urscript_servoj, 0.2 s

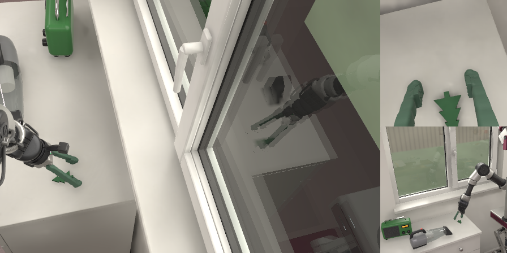R joints -69 45 6 112 -71 36 -43, 305 460 35, 50 0 -87, -1 -100 0, 60. Torso joints 261. Camera 297 -119 1174, 29 49 -83, 95 -28 16
servoj([-1.2093, 0.7777, 0.0981, 1.9548, -1.2330, 0.6229, -0.7488])
rq_move(95)
set_torso([0.261])

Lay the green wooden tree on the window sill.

servoj([-1.2165, 0.7898, 0.0912, 1.9561, -1.2465, 0.6154, -0.7290])
rq_move(191)
